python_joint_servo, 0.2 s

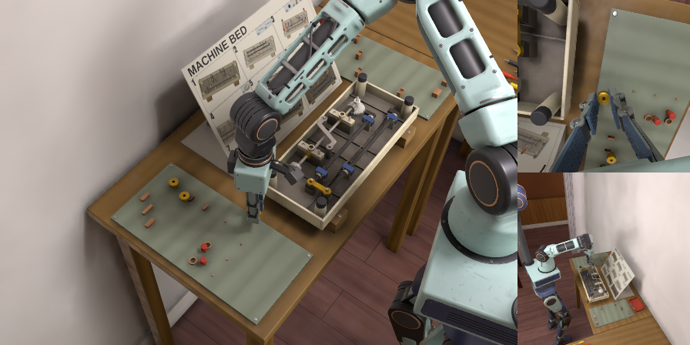R joints 47 62 66 119 -74 57 50, 450 27 54, 1 0 -100, -19 98 0, 20. Torso joints 441. Base. Camera 160 663 1093, 25 -56 -79, -92 -40 -1
arm.servo_j([0.827, 1.074, 1.149, 2.078, -1.288, 0.989, 0.871])
arm.gripper.move(0.020)
torso.move(0.441)
base.move(0.000, 0.000, 0.000)

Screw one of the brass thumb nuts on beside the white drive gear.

arm.servo_j([0.943, 1.014, 1.256, 2.144, -1.221, 1.033, 0.685])
arm.gripper.move(0.000)
